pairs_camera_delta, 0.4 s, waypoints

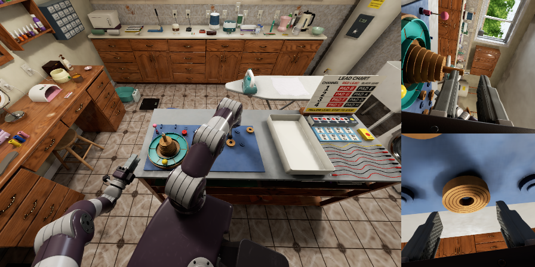R 183 -50 1036, -7 11 99, -99 9 -8, 77. L -337 129 735, 29 -76 59, 0 -61 -79, 28. Base. Head -69 52. Camera 854, 0 -61 -79

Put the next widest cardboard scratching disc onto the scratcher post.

R: position x=+0 y=+3 z=+6 rotation rx=+0.1 ry=+0.5 rz=+0.2 | L: position x=+0 y=+0 z=+0 | base forward=+0 left=+0 turn_left=+0.0 | head pan=+0.1 tilt=+0.0
